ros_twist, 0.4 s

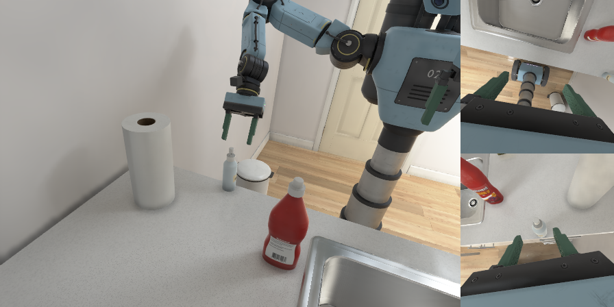R 361 -461 151, 62 7 -78, 11 -99 -1, 62. L 422 -11 328, 0 0 -100, 0 -100 0, 110. Camera 982 -241 506, -79 -30 -53, -39 92 6

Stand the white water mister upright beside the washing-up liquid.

right_twist: {linear: {x: 0.014, y: 0.000, z: -0.036}, angular: {x: 0.00, y: 0.00, z: 0.00}}
right_gripper: {position: 0.062}
left_twist: {linear: {x: 0.000, y: 0.000, z: 0.000}, angular: {x: 0.00, y: 0.00, z: 0.00}}
left_gripper: {position: 0.110}
